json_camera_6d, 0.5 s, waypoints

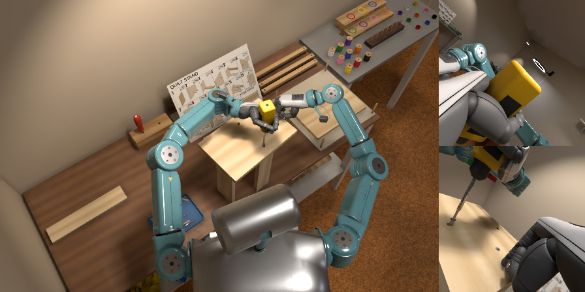R 207 -103 1461, -44 56 70, -88 -43 -21, 0, tips 21 43 80, 18 44 123, 6 43 74. L 172 -55 1248, 44 73 -52, -90 38 -22, 0, tips 20 -38 119, 21 -49 123, 5 -37 119. Base. Camera 2397, -2 -51 -86
{"right": {"position": [0.207, -0.103, 1.461], "rotation": [-0.184, 0.707, -0.682, -0.879, -0.429, -0.207], "gripper": 0.000, "thumb": [0.021, 0.043, 0.080], "index": [0.018, 0.044, 0.123], "middle": [0.006, 0.043, 0.074]}, "left": {"position": [0.172, -0.055, 1.248], "rotation": [-0.040, -0.560, -0.828, -0.897, 0.385, -0.217], "gripper": 0.000, "thumb": [0.020, -0.038, 0.119], "index": [0.021, -0.049, 0.123], "middle": [0.005, -0.037, 0.119]}, "base": [0.000, 0.000, 0.000]}

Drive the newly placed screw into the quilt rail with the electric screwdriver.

{"right": {"position": [0.209, -0.098, 1.477], "rotation": [-0.189, 0.700, -0.689, -0.885, -0.425, -0.190], "gripper": 0.000, "thumb": [0.021, 0.044, 0.081], "index": [0.018, 0.040, 0.121], "middle": [0.006, 0.043, 0.075]}, "left": {"position": [0.169, -0.051, 1.264], "rotation": [-0.021, -0.580, -0.815, -0.936, 0.298, -0.188], "gripper": 0.000, "thumb": [0.020, -0.060, 0.109], "index": [0.019, -0.026, 0.110], "middle": [0.005, -0.035, 0.118]}, "base": [0.000, 0.000, 0.000]}
